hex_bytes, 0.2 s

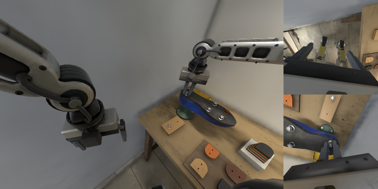R 232 329 383, 1 100 0, -93 1 37, 14. L -115 309 128, 0 100 0, 98 0 21, 110. Base. Camera 491, 0 67 74, 100 0 0

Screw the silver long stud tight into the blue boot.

8007FF8007F1801809C78800800800800800800000800800800
